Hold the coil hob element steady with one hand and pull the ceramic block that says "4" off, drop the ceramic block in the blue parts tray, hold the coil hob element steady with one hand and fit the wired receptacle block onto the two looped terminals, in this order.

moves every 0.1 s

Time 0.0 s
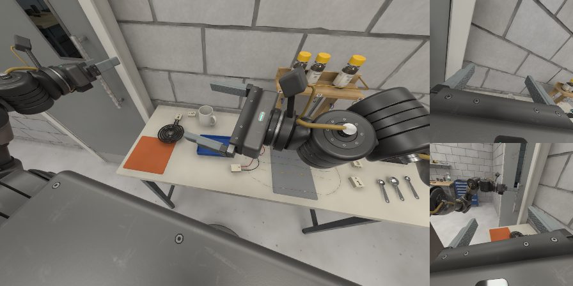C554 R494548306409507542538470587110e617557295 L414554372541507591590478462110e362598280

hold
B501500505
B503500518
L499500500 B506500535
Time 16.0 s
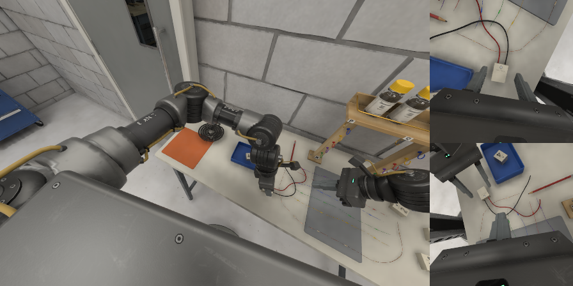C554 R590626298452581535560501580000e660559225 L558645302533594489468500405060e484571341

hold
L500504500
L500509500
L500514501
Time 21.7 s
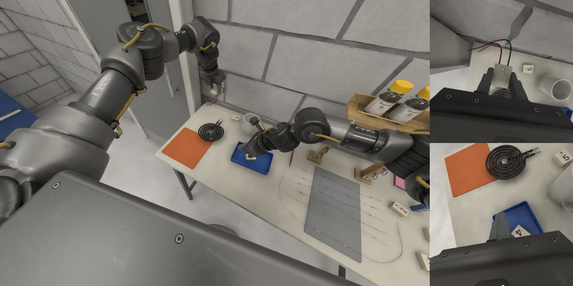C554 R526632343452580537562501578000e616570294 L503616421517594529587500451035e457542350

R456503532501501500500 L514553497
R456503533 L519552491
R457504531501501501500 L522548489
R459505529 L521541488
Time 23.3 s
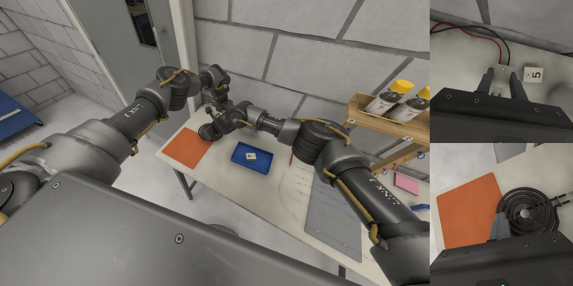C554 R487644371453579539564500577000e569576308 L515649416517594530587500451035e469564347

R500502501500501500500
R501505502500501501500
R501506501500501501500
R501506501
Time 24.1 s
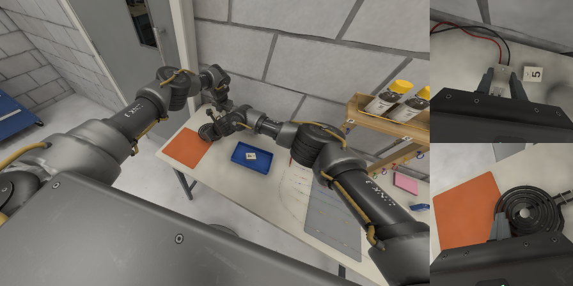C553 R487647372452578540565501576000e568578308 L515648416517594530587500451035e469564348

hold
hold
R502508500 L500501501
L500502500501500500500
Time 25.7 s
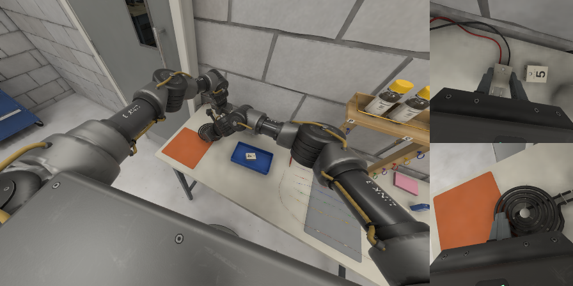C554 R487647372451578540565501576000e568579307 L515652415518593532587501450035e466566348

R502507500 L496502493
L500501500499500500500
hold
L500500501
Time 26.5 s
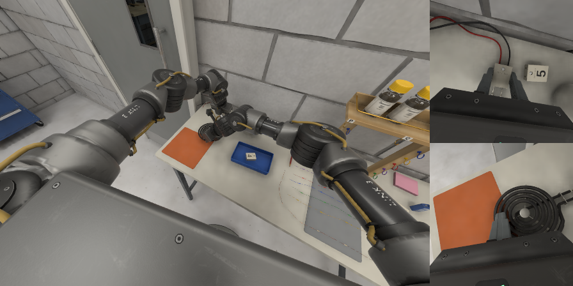C554 R487647372452578540565501576000e569579307 L515652415518593532587500450035e466566349

L499502501
hold
L499502501
hold
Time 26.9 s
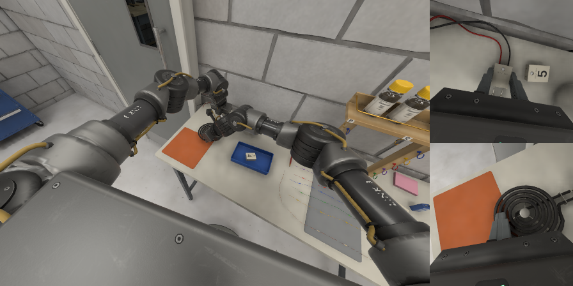C553 R487647372452578540565501576000e569579307 L514653416517593531587501450035e467566348

L499501499
hold
L498500498
L498500497
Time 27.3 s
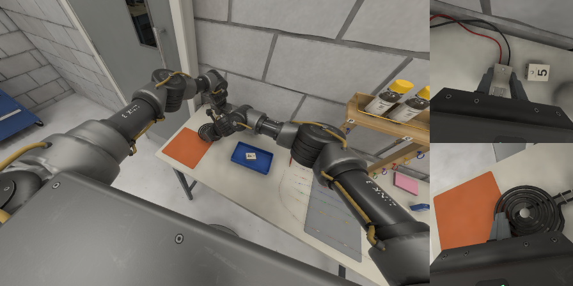C554 R487647372452578540565501576000e568579307 L514653415518593532587501450035e465566349

L497501496
L496501494
L495501493
R502506501 L499500500499500500500
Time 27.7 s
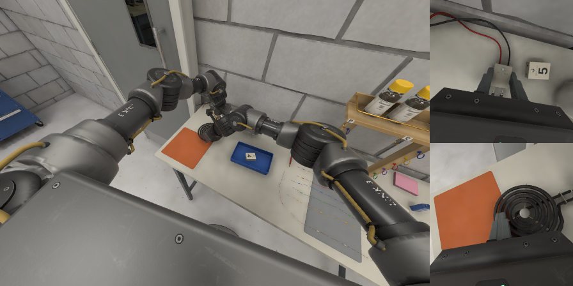C554 R487647371451578540564501576000e568578307 L513653414518593532587500450035e462566349

hold
L502500503
L501501502500500501500
hold
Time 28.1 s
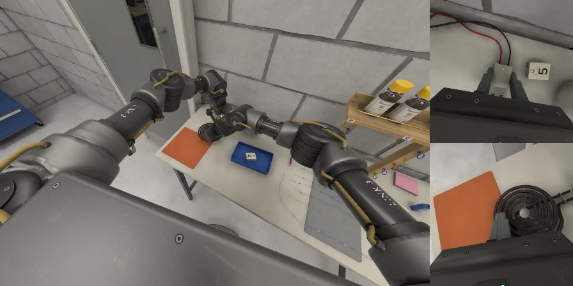C554 R487647372452578540565501576000e568578307 L514653414518593531587500450035e464566349

hold
R501507501
R502510501 L501501502500500500500
R502512502 L500501502
R502515502
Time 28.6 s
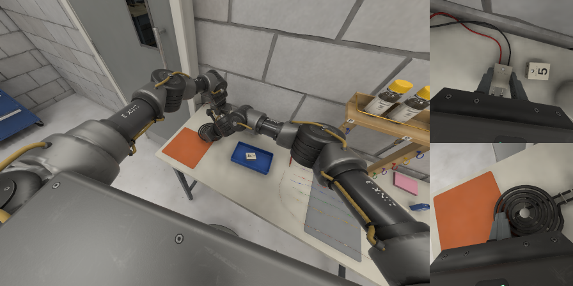C553 R487647372452578540565501576000e568579308 L514653415518593531587500450035e465566349

R503517503 L500501502
hold
hold
R503518503 L500502501499499501500
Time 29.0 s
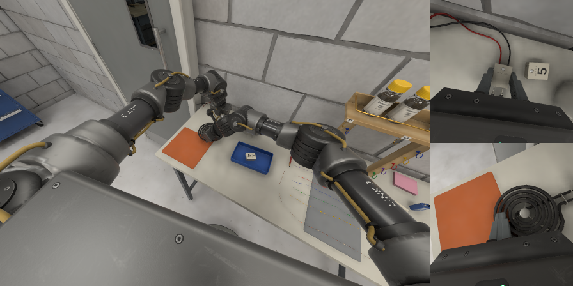C553 R487647372451577540564501576000e569579308 L514653415518593531587500450035e464566350

R503520503 L499502500
L497501498
L496502496
L494503494498500502500
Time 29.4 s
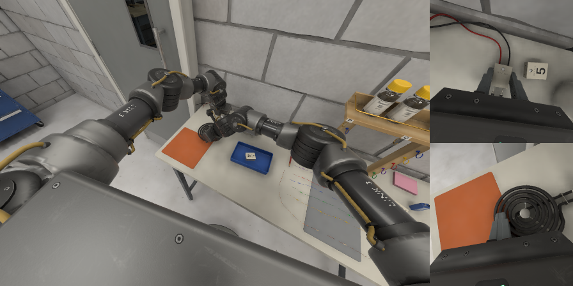C553 R486647372450577540564501576000e568579308 L514652415519593533587500451035e462566350

L493503493
L492503492497500503500
L492502492
L493502493497500502500
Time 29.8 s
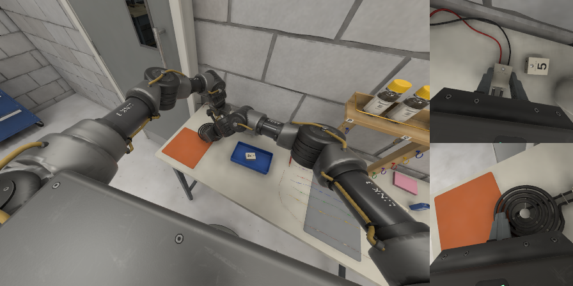C553 R487647372450577541564501576000e569579308 L513652412518593531587500451035e460565351

L493503493
R503521503 L492504492
L492503492
L492503493497500503500
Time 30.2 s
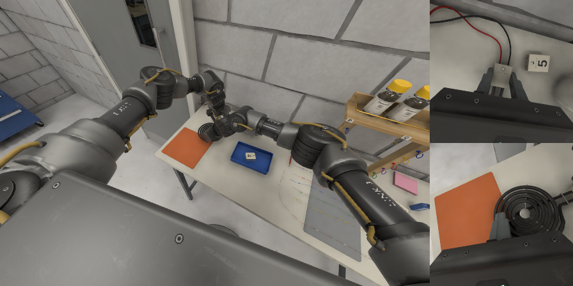C553 R486647372450577541564501577000e568579308 L512652411518593531587499450035e457565351

hold
hold
L493503493
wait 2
L494503496498499502500
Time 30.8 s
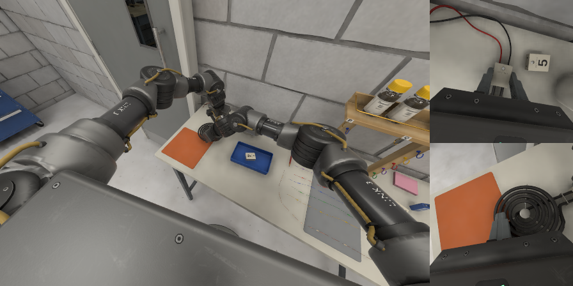C553 R486647372450577540564501577000e568579308 L512652411518593531587500450035e457565351

L496503499
L497503502499500501500
L498503504500500501500
L498502504
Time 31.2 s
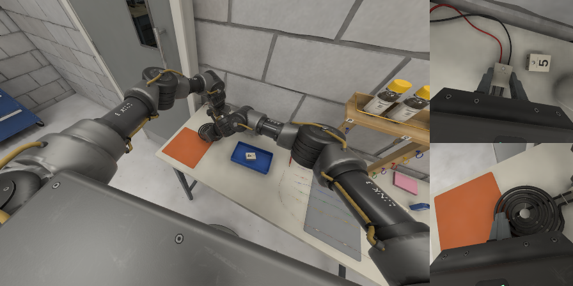C553 R487647373450577541564501577000e569579308 L512653412518594530587499450035e459565351

R503521503 L499502504
L500502504
hold
hold
hold
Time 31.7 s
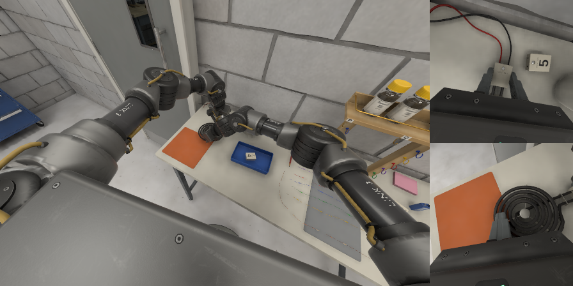C553 R487647373450577541564501577000e569579308 L512653412517594530587500450035e460565351

L501502505
hold
L501502506501500500500
R503522503
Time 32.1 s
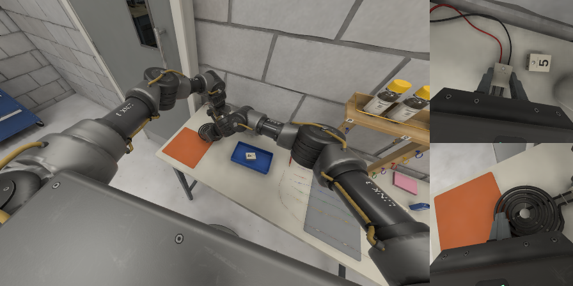C553 R487647373451577541564501577000e569579308 L512653412517594530587500450035e460565351

hold
hold
L500504504499500500500
hold
hold
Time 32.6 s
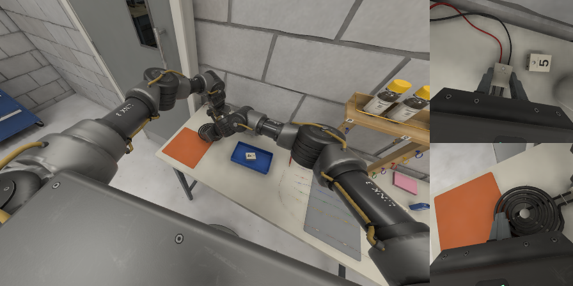C553 R487647373450577541564501577000e569580308 L512653412518594529587499450035e460566351

R504522503
hold
L500503503499500500500
hold
hold
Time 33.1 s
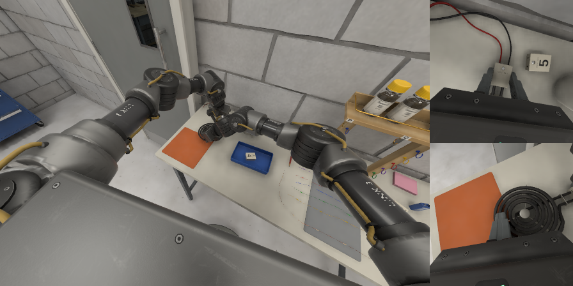C553 R487647373450577541564501577000e569580308 L512653411519594529587498450035e460566351

hold
L500503503500500501525
hold
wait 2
L499504504
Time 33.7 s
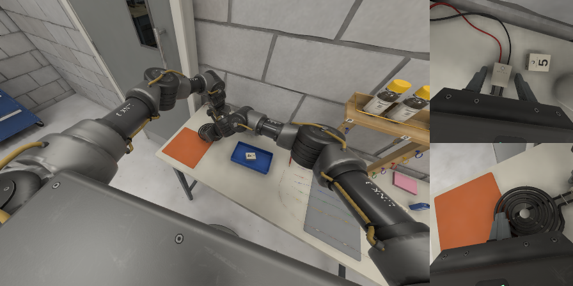C553 R487647373450576541564501577000e569580308 L513653411518594529587499450060e460566351

hold
hold
R504521503 L500502505501500500500
R504519503 L500499506502499501520
R504512503 L500492505
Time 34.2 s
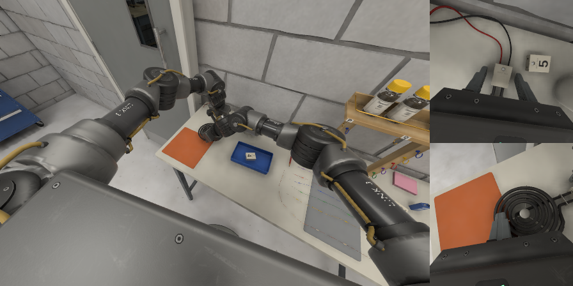C553 R487647373450577541564501577000e569579308 L512652412517594531587500451060e460565351

R504503502498501497540 L501484504500500500500
R504489500499501497540 L499472504
R504473498500500498540 L499463501
R501460490500500499540 L498456501
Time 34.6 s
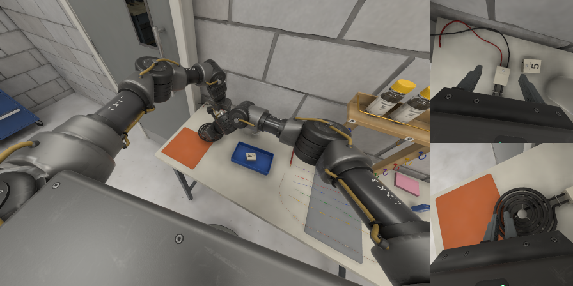C554 R488642371452578540565500576020e571575307 L512641411517593531587500451080e457557350

R501458483500500500540 L497456501
R501461478500500500540 L498466501
R502465476500500500531 L499478502
R502473480 L499490502
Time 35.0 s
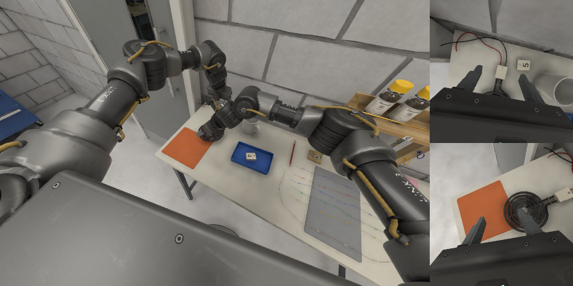C554 R489625363453578540565500576078e578566309 L511626413517593531587500451080e455548352

R501482486
R500491492
hold
hold
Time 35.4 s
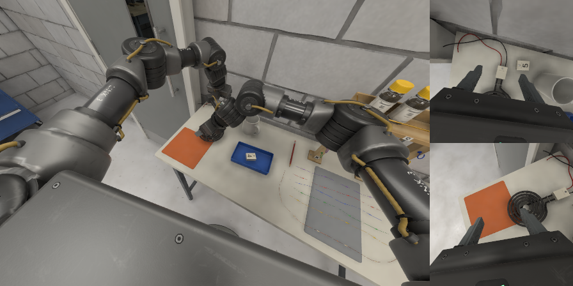C554 R489620359453578540565500576080e579563309 L511625413517593531587500451080e455547351

hold
hold
hold
L500500499
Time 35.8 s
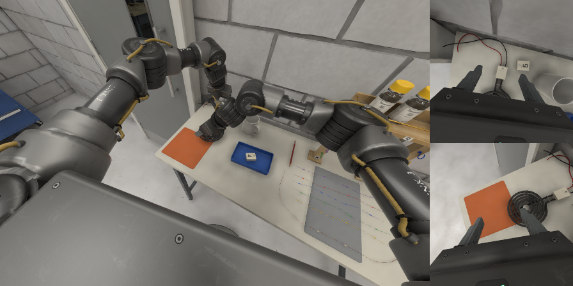C554 R489620359453578540565500576080e579563309 L511625413517594531587500451080e455548351

hold
hold
hold
hold
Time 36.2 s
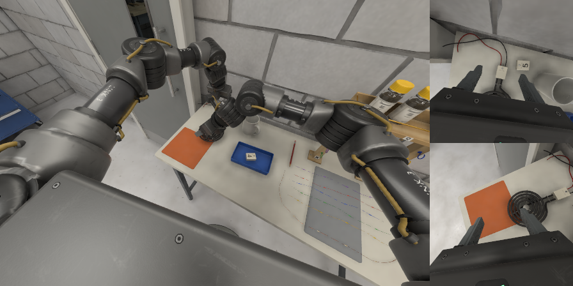C554 R489620359453578540565500576080e579563309 L511625413517594531587500451080e455547351

done
